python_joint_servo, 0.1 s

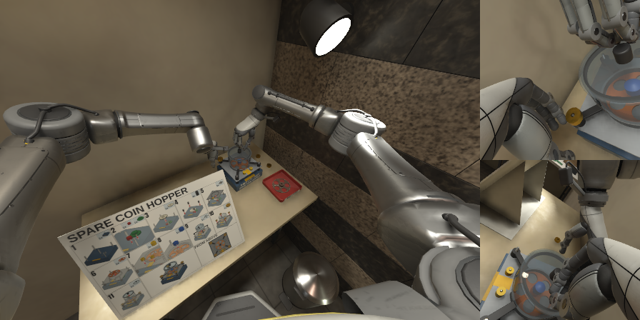R joints 72 41 -59 69 112 -77 -66, 710 -135 165, 0 0 -100, -23 97 0, 0, tips 18 47 131, 24 57 133, 6 60 133, -11 64 132. L joints 87 34 -93 80 -122 53 -108, 699 17 107, 0 0 -100, -99 13 0, 37, tips 14 -24 134, 25 -77 135, 6 -77 136, -11 -78 131. Torso joints 765. Base. Head -10 44. Camera 133 -13 648, 71 -12 -70, -17 -99 0
right.servo_j([1.250, 0.712, -1.036, 1.211, 1.961, -1.338, -1.151])
right.gripper.move(0.000)
right.move_thumb(0.018, 0.047, 0.131)
right.move_index(0.024, 0.057, 0.133)
right.move_middle(0.006, 0.060, 0.133)
right.move_ring(-0.011, 0.064, 0.132)
left.servo_j([1.520, 0.598, -1.628, 1.397, -2.121, 0.923, -1.877])
left.gripper.move(0.037)
left.move_thumb(0.014, -0.024, 0.134)
left.move_index(0.025, -0.077, 0.135)
left.move_middle(0.006, -0.077, 0.136)
left.move_ring(-0.011, -0.078, 0.131)
torso.move(0.765)
base.move(0.000, 0.000, 0.000)
head.move(-0.168, 0.768)

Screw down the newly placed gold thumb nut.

right.servo_j([1.234, 0.700, -1.043, 1.193, 1.952, -1.331, -1.170])
right.gripper.move(0.002)
right.move_thumb(0.017, 0.042, 0.133)
right.move_index(0.024, 0.061, 0.135)
right.move_middle(0.006, 0.061, 0.134)
left.servo_j([1.523, 0.596, -1.625, 1.381, -2.106, 0.920, -1.896])
left.gripper.move(0.040)
left.move_thumb(0.014, -0.022, 0.134)
left.move_index(0.025, -0.081, 0.135)
left.move_middle(0.006, -0.080, 0.136)
left.move_ring(-0.011, -0.081, 0.131)
torso.move(0.764)
head.move(-0.169, 0.770)
